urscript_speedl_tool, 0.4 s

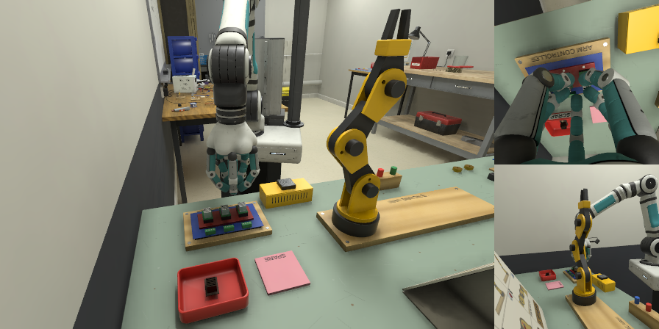R -34 290 492, -1 100 0, 63 0 -77, 21, tips 0 -18 146, 18 -6 146, 11 15 146, -11 15 146, -18 -5 146. Base. Camera 1188, 0 44 90, 100 1 0

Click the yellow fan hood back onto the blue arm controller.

speedl(in_tool([0.225, 0.031, 0.006, -0.01, 0.00, 0.62]), a=5)
rq_move(221)
set_thumb([0.000, 0.000, 0.000])
set_index([0.000, 0.000, 0.000])
set_middle([0.000, 0.000, 0.000])
set_ring([0.000, 0.000, 0.000])
set_little([0.000, 0.000, 0.000])
set_base([0.000, 0.000, 0.000])
